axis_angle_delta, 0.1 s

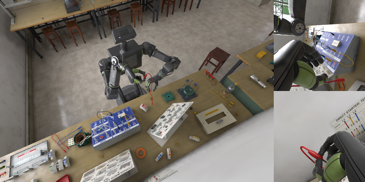R 508 -62 1406, 55 80 -23, 83 -56 1, 0, tips 18 36 106, 19 56 107, 7 45 62, -10 43 56, -22 42 51. L 470 18 1148, 47 -35 -81, 59 81 -1, 25, tips 15 -27 124, 21 -67 125, 4 -67 126, -13 -68 122, -27 -70 109. Base. Camera 891 -308 2018, -47 21 -86, 48 88 -4

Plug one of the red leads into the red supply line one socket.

right position: 0.1 0.1 0.0; rotation: -0.98 0.11 -0.14 0.1; thumb: 0.2 1.0 -0.4; index: 0.2 -1.0 -0.5; middle: 0.0 0.0 0.0; ring: 0.0 0.0 0.0; little: 0.1 -0.1 0.0
left position: 0.1 0.1 0.0; rotation: -0.99 0.14 0.06 0.1; thumb: 0.0 0.1 0.0; index: 0.0 0.0 0.0; middle: 0.0 0.0 0.0; ring: 0.0 0.1 0.0; little: 0.0 0.0 0.0
base: -0.3 -2.9 -0.5
